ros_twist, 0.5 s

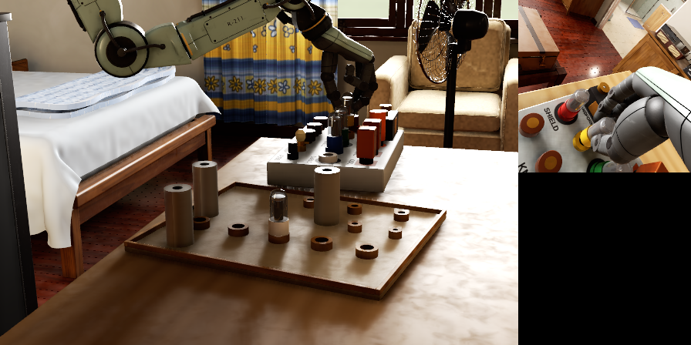R 610 287 124, 1 0 -100, 84 53 1, 17, tips 20 38 149, 32 75 150, 8 73 150, -13 52 67. Camera 911 -1252 433, -29 91 -28, 95 30 -2

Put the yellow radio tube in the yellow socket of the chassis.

twist: {linear: {x: -0.002, y: -0.001, z: -0.019}, angular: {x: 0.01, y: -0.03, z: 0.00}}
gripper: {position: 0.002}
thumb: {thumb_x: 0.000, thumb_y: 0.000, thumb_z: 0.000}
index: {index_x: 0.000, index_y: 0.000, index_z: 0.000}
middle: {middle_x: 0.000, middle_y: 0.000, middle_z: 0.000}
ring: {ring_x: 0.000, ring_y: 0.000, ring_z: 0.000}
